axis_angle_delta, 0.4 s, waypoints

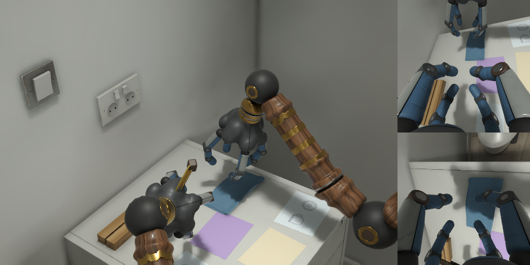R 757 -225 844, 34 0 -94, -67 70 -24, 74, tips 0 -47 179, 47 0 179, 0 47 179, -47 0 179. L 719 20 892, 31 -75 -59, -78 -55 30, 42, tips 0 31 179, 31 0 179, 0 -31 179, -31 0 179. Camera 67 759 1775, 52 -64 -57, -80 -60 -5

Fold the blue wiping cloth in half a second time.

right position: -0.1 2.2 -5.2; rotation: -0.11 -0.14 -0.99 1.9; gripper: 7.5; thumb: 0.0 0.0 0.0; index: 0.0 0.0 0.0; middle: 0.0 0.0 0.0; ring: 0.0 0.0 0.0
left gripper: 4.2; thumb: 0.0 0.0 -0.1; index: 0.0 0.0 0.0; middle: 0.0 0.0 0.0; ring: -0.1 0.0 0.0
